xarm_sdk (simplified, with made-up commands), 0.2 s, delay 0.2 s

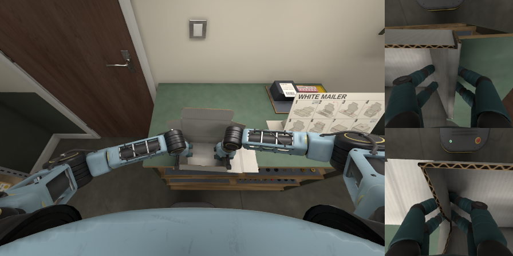R 376 -147 868, 8 0 -100, 2 100 0, 0, tips 18 -7 130, 19 5 130, -19 4 130, -19 -8 131. L 389 56 888, 24 -1 -97, 6 100 0, 31, tips 18 15 131, 19 -33 131, -19 -29 132, -19 16 131. Base. Head 0 58. Camera 120 0 1539, 53 0 -85, 0 -100 0
right.set_servo_cartesian([376.5, -146.8, 868.4, 179.8, 4.6, 179.1])
right.set_gripper_position(0)
right.move_thumb(18.0, -6.8, 129.7)
right.move_index(18.6, 5.3, 129.9)
right.move_middle(-18.6, 4.5, 130.0)
right.move_ring(-18.6, -8.4, 130.5)
left.set_servo_cartesian([389.0, 56.4, 887.9, -180.0, 13.8, 176.6])
left.set_gripper_position(238)
left.move_thumb(18.5, 14.8, 131.3)
left.move_index(18.6, -32.7, 131.4)
left.move_middle(-18.6, -28.9, 131.5)
left.move_ring(-18.6, 15.8, 131.2)
base.move(0.0, 0.0, 0.0)
head.move(0.0, 58.1)

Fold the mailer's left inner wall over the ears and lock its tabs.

right.set_servo_cartesian([376.1, -147.5, 861.8, 179.9, 5.0, 179.2])
right.move_thumb(19.0, 18.5, 113.1)
right.move_index(18.6, -31.8, 99.5)
right.move_middle(-18.6, -31.4, 100.1)
right.move_ring(-18.6, 29.3, 100.8)
left.set_servo_cartesian([390.8, 60.3, 881.5, -180.1, 19.7, 176.6])
left.set_gripper_position(217)
left.move_thumb(18.5, 11.9, 130.3)
left.move_index(18.6, -27.8, 130.9)
left.move_middle(-18.6, -24.1, 130.5)
left.move_ring(-18.6, 6.9, 129.8)
base.move(-0.2, 0.0, 0.0)
head.move(0.1, 58.0)
